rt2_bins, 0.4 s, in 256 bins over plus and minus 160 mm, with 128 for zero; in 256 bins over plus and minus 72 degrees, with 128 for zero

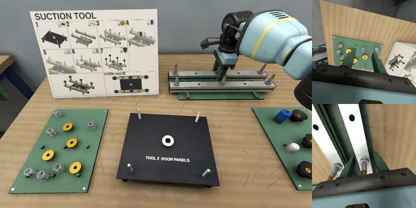R 695 -261 886, 0 0 -100, 100 1 0, 52. L 422 385 1016, 1 1 -100, 100 -3 1, 46. Base. Head 0 50. Camera 199 0 1284, 65 0 -76, 0 -100 0

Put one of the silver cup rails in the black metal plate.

0 128 128 128 128 128 128 233 128 128 128 128 128 128 149 128 128 128 128 128
